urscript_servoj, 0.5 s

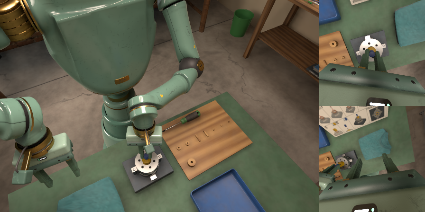R joints 90 63 -91 123 -139 97 38, 438 -276 295, 30 -3 -95, -9 -100 0, 59. L joints 46 4 -63 92 69 -116 -103, 435 -42 156, 25 -12 -96, -47 -88 -1, 16. Torso joints 436. Base. Camera 683 -125 820, -50 27 -82, 48 88 0
servoj([1.5698, 1.0964, -1.5805, 2.1498, -2.4186, 1.6920, 0.6592]) # right
rq_move(117) # right
servoj([0.7998, 0.0766, -1.0987, 1.6109, 1.2059, -2.0230, -1.8037]) # left
rq_move(217) # left
set_torso([0.436])
set_base([0.000, 0.000, 0.0000])

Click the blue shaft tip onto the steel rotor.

servoj([0.8111, 0.0769, -1.0915, 1.6277, 1.2360, -2.0573, -1.7802]) # left
rq_move(180) # left
